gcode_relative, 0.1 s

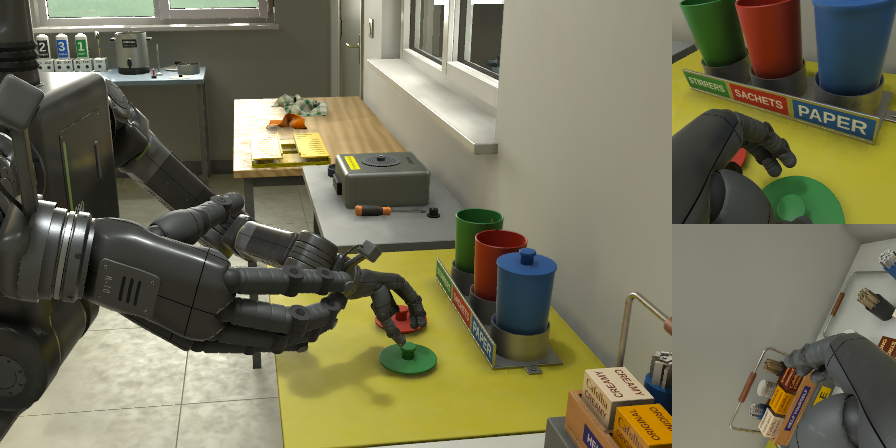R 383 -469 460, 64 76 -8, 70 -63 -34, 96, tips 15 -12 123, 21 106 124, 4 106 125, -13 107 122, -28 104 102. L 537 141 65, 47 -19 -86, -55 -82 -12, 42, tips 15 -18 125, 24 -75 126, 6 -75 125, -10 -40 66, -21 -39 59. Base. Camera 433 -979 662, -2 94 -34, 100 1 0

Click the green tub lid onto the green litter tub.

T2 G91 G1 X0.0 Y0.1 Z-5.0 A0.0 B0.0 C0.0 S42.6
